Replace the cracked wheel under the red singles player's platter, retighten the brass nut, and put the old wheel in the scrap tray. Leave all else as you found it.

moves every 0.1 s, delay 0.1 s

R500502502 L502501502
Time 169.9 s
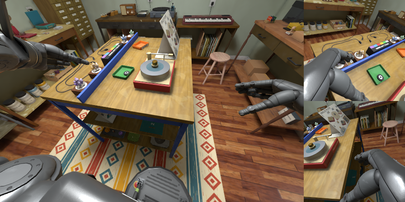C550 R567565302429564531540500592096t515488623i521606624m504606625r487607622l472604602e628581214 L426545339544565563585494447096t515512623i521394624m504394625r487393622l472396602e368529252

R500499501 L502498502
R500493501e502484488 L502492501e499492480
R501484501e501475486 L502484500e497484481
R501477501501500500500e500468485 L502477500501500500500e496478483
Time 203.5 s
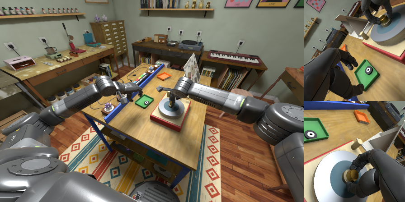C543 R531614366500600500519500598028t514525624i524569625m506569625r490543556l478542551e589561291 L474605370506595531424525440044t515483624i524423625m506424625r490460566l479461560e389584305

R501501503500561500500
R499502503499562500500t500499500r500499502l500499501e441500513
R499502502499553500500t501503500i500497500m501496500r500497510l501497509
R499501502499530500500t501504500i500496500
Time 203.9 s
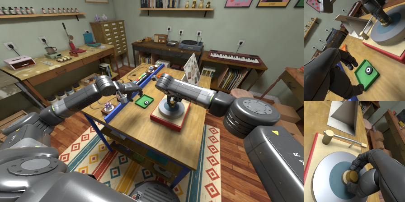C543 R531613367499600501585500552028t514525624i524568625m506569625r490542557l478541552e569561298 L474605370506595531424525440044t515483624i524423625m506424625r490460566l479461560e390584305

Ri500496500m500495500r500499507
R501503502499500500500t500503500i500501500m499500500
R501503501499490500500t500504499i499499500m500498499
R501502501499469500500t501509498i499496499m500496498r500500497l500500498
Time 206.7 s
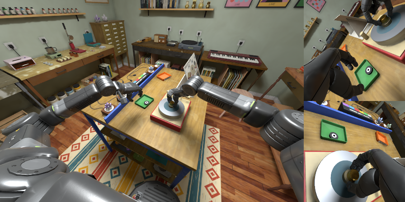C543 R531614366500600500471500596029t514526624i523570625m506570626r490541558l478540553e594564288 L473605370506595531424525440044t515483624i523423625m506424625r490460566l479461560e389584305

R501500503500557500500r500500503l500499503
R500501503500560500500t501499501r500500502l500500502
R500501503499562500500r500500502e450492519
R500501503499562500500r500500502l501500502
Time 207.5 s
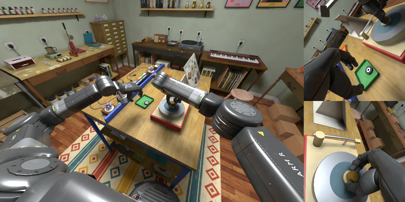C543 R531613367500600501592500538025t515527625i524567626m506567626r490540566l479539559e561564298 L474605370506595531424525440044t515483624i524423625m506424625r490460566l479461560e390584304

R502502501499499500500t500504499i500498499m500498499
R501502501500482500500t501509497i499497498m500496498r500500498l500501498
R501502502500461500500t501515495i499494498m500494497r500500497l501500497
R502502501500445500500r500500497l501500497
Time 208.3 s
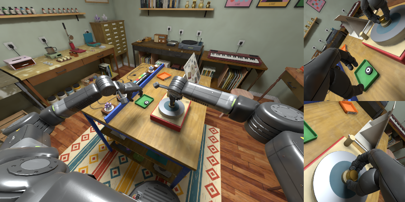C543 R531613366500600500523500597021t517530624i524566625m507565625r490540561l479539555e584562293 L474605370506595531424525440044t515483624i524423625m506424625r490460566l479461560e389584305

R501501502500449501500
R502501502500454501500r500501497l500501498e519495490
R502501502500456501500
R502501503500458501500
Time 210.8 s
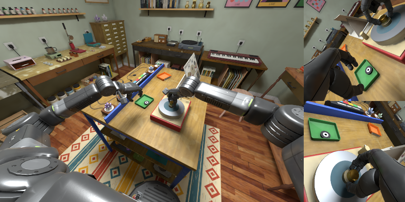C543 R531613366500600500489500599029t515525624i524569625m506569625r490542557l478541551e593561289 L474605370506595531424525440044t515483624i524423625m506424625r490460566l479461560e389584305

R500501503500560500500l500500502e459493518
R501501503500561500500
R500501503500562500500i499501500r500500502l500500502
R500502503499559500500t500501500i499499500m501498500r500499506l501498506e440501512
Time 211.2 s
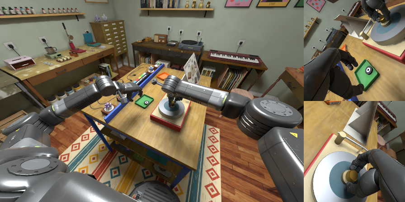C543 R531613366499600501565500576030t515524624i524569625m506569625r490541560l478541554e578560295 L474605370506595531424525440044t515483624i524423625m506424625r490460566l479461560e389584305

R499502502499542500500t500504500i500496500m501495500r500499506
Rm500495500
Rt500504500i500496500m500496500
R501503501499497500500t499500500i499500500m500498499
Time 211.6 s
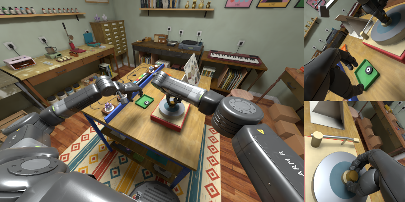C543 R532613366500600501593500538024t515527624i524566625m506566626r490540566l479539560e560562299 L474605370507595531424525440044t515483624i523423625m506424625r490460566l479461560e390584304

R501503501499480500500t500506498i499498499m500496498r500500499l500501499
R501502501499459500500t501511497i499496499m499495498r500500497l501500497
R502502501500444500500t501513496i499493498m499493497l501500497e564490488
R502502501500440501500r500500497l501501497
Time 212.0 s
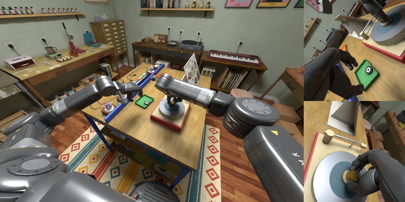C543 R532613366500600500573500568022t516529624i523566625m506565625r490540564l479539558e569561298 L474605370507595531424525440044t515483624i524423625m506424625r490460566l479461560e390584304

R502502501500439501500t500512497m500494498r500500497l501500497
R501502501499440501500t499512497r500500497l500500498e547497480
R501502501500444500500r500500497l500500498e535493484
R501501501500451501500
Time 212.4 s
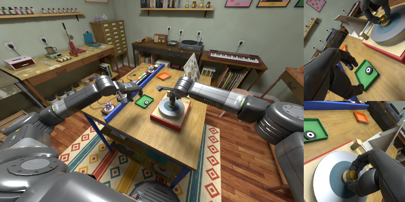C543 R531613366500600500500500600021t517530624i523566625m506565625r490540560l479539555e589561291 L474605370506595531424525440044t515483624i523423625m506424625r490460566l479461560e389584305

R501502502500455501500t498511497i499493498r500501497l500501498
R502502502500457501500
R502502502500459501500
R502502503499459500500r500501499l500501499
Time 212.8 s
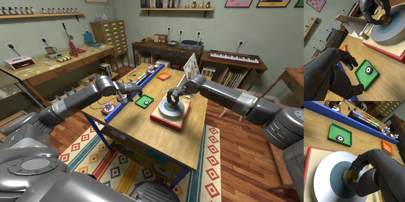C543 R532613366500600501442500581021t515530624i523566625m506566625r490541557l479540553e595563288 L474605370506595531424525440044t515483624i523423625m506424625r490460566l479461560e389584304

R502502503499456500500
R502502505499454500500
R502502505500463500500t500505499i500496500m500496499
R502501504500481500500t501500500i500501500m500500501
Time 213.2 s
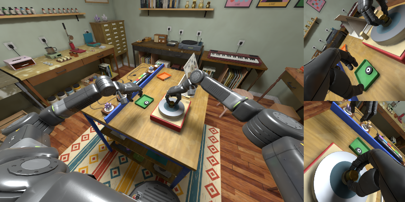C543 R532613366500600500406500535021t514530624i523566625m506565625r490542557l478541552e586568292 L474605370506595531424525440044t515483624i523423625m506424625r490460566l479461560e389584304

R502501503500504500500t500499500m500501500e517494495
R502502502500526500500i500502500m500502500
R502502501500539500500t500499500i500502500m500503500
R501502501500542501500i500502500m500502500
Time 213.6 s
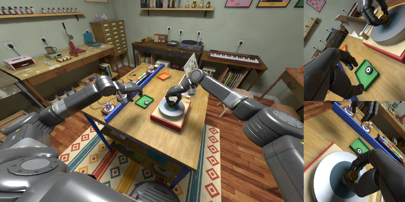C543 R532613366501600500411501546025t514528624i524568625m506568626r490542557l478541552e586567292 L474605370506595531424525440044t515483624i524423625m506424625r490460566l479461560e390584304

R501502502500542501500
R500502503500541501500m500500499e516484493
R500501502500543500500e507499496
R500501502500546500500e498511500
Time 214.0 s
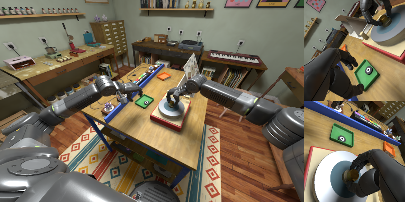C543 R531613366500600500450500587027t515527624i524570625m506569625r490542557l478541552e594563288 L474605370506595531424525440044t515483624i523423625m506424625r490460566l479461560e389584305

R501500503500551500500t500499500i500499500r500499502l500499501
R501501504500555500500
R501500504500559500500t500499500l500500501
R500501503500560500500i500499500l500500501e457493517
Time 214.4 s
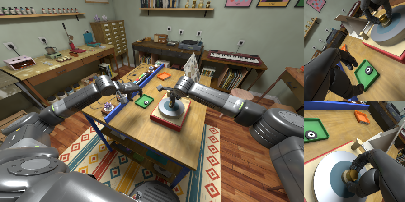C543 R531613366500600500518500598028t514526624i524569625m506570625r491541559l478540553e589566291 L474605370506595531424525440044t515483624i523423625m506424625r490460566l479461560e389584305

R500501503500561500500t500498500r500500503l500500503
R500501503499561499500i500501500l500500503e440492515
R500503502499553499500t501504500i500497500m500496500r500500507l501499506e444488511
R500501502499531499500t501504500i500496500
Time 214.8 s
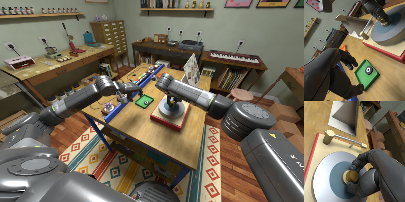C543 R531613367499600500585500553029t514525624i524569625m506570625r491541562l478540556e569565297 L474605370506595531424525440044t515483624i524423625m506424625r490460566l479461560e390584305

Rm500496500
Rt500499500i500501500m501500500
R501502501500490501500t501505499i499498499m500498499r500500499l500500499
R501502501500469500500t501511497i499495499m500496498r500500497l500500497
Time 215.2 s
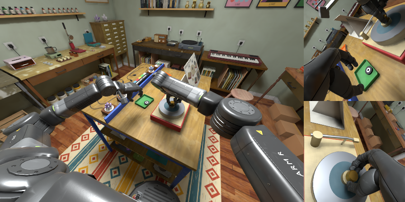C543 R531613366500600500592500539025t515527624i524567625m506567625r491541566l479539560e560563299 L474605370506595531424525440044t515483624i523423625m506424625r490460566l479461560e390584305

R501502501500450500500t501514497i499493499m500494498l501500497e558493491
R502502501499442500500t501512497r499500497
R502502501499440501500t500513497i499493498m500494498r499500497l501501498
R502502501499439501500r500500497l500500498e554497479
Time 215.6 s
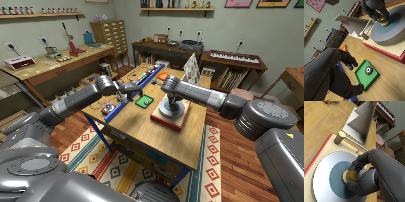C543 R531613366501600500549500587022t516529624i524566625m506566625r490541563l479539557e577562296 L474605370506595531424525440044t515483624i523423625m506424625r490460566l479461560e390584305

R501502501500441501500r500500497l500500498
R501502501500447501500r500501497l500500498e531494485
R501502502500452501500
R502501502500455501500t501511497r500501497l500501498
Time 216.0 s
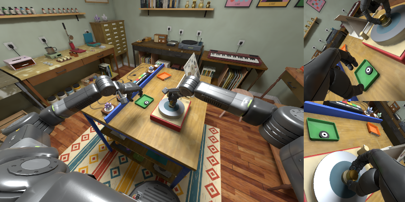C543 R531613366500600500475500597021t515530624i524566625m506566625r490541559l479540554e593563289 L474605370506595531424525440044t515483624i524423625m506424625r490460566l479461560e389584304

R502501502500457501500
R502500503500458500500
R501500503500457500500i499492498m500493498r500501499l500501499
R502500504499455500500
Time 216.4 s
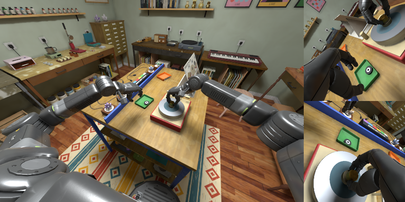C543 R532613366501600501425500566021t515530624i524566625m506566625r490542557l478541552e593566288 L474605370506595531424525440044t515483624i523423625m506424625r490460566l479461560e389584304

R502500505499458500500
R501499505500473501500
hold
hold
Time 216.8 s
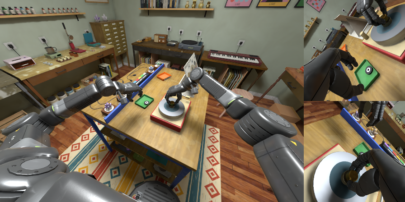C543 R532613366500600500403500526021t515529624i524565625m506566625r490542556l478542551e581568293 L474605370506595531424525440044t515483624i523423625m506424625r490460566l479461560e389584304

R502500503i499494498
R502501503t500505499i500497499m500497499
R502502503500504500500t500499500i500499500m500499500
R501502502500518499500i500501500m500501500e532496488
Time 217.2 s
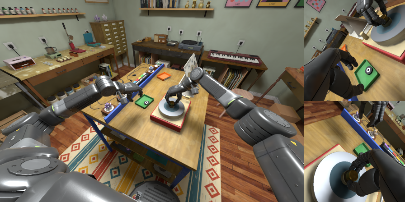C543 R532613366500600500403500526022t514529624i524566625m506566625r490542556l478542551e580568293 L474605370506595531424525440044t515483624i524423625m506424625r490460566l479461560e389584304

R502503501500534500500t500499500i500502500m500502500
R502502501500543501500t501498500i500503500m500502500
R501502501500544501500t501497500i500503500m500502500
R500502502500543501500m500501499
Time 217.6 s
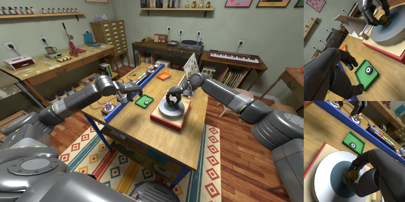C543 R532613366500600501425500566027t515527624i524569625m507569626r490542556l478542551e591567289 L474605370506595531424525440044t515483624i524423625m506424625r490460566l479461560e389584305

R500502502500543501500t500499500i499501500m500501499
R500501503499544501500
R500501503499545500500i500499500
R500501502500550500500t500499500m500499500r500499502l500499501
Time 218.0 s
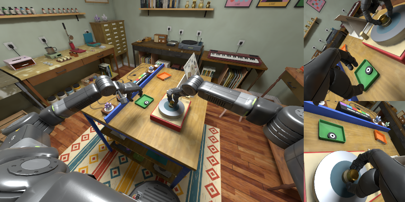C543 R531613366500600500474500597030t515525624i523570625m507570625r490542556l478542551e594561288 L474605370506595531424525440044t515483624i523423625m506424625r490460566l479461560e389584305

R500501502500556500500
R500501503500560500500r500499502l501499502
R500501503500561500500r500500502e450495518
R500501503500562500500r500500502l500500502
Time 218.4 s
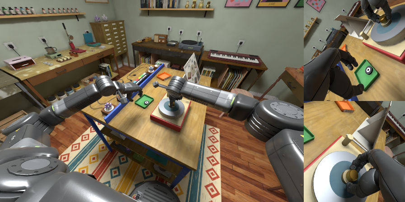C543 R531613366500600500548500588030t515524624i524569625m507570625r490541559l478540553e583560294 L474605370506595531424525440044t515483624i523423625m506424625r490460566l479461560e389584305

R500501503499560500500t500501500i500498500r500499507l500499506
R500503501499542500500t500505500i500495500m500496500
Ri500495500
Rt500504500i500498500m500496500
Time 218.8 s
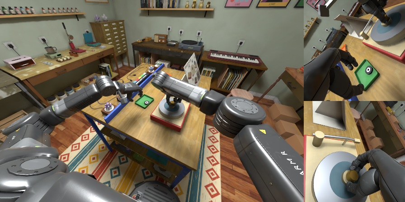C543 R532613366500600501592500538025t515527624i524566626m507567625r490540565l478539559e562562298 L474605370506595531424525440044t515483624i523423625m506424625r490460566l479461560e390584304

R501502501499497500500t500501500m500501500
R501502501499480500500t500505499i499497499m500499500r500500499e526492498
R501502502499459500500t500510497i499494498m500497498r500500497l501500497
R502502501499445500500t501513496i499492498m499494498
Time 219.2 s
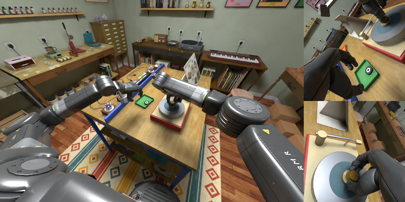C543 R532613366500600501585499553022t515528624i524566625m507566625r490540565l478539559e563561298 L474605370507595531424525440044t515483624i523423625m506424625r490460566l479461560e390584304

R502502500499440501500r500500497e562493483
R502502500500439501500t500513497i499492498r500500497l501500498
R501502501500439501500t500512497l501500498
R501502501500444501500i498491498r500500497l500500498e538494482
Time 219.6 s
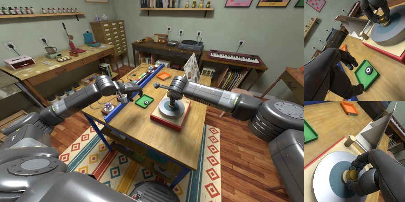C543 R531613366500600500520500598020t516530624i524566625m506565624r491540561l479539556e585560293 L474605370506595531424525440044t515483624i524423625m506424625r490460566l479461560e390584305

R501502501500451501500l500500498
R502501502500456501500t500511497r499500497l500500498
R502501502500458500500
R502501502500458500500i499490497m501494498r500501498l500501498
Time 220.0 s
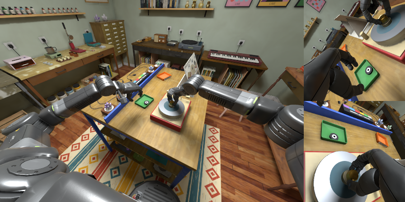C543 R532612366500600500455500589020t515531624i524566626m505566625r490540558l479539553e595560288 L474605370506595531424525440044t515483624i523423625m506424625r490460566l479461560e389584304

R502500503499457500500
R502500503499456501500
R502500504500454500500r499502499l500501499
R501499504500463501500
